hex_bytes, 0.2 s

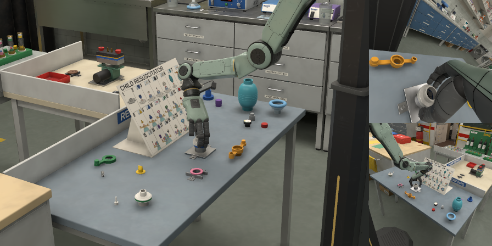R 42 937 2059, -2 100 0, 18 0 -98, 64, tips 19 15 148, 31 98 150, 8 97 150, -13 48 80. Base. Camera 994, -1 39 92, 100 2 0

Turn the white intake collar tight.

7FB7FB7FE7F68133897DE8008198008007F38008007F4800800800800800800800
